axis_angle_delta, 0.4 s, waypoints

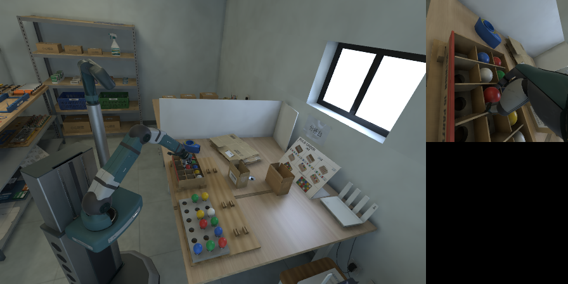R 170 637 844, 8 -1 -100, 8 100 -1, 26, tips 16 19 124, 15 74 126, 6 45 62. Base. Camera 692 -426 1761, -27 82 -51, 93 37 10

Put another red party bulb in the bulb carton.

position: 0.0 -0.1 0.8; rotation: 0.21 0.75 0.62 0.4; gripper: 2.9; thumb: 0.0 -0.3 0.0; index: 0.1 0.3 0.0; middle: 0.0 0.0 0.0
base: 0.0 0.0 0.0
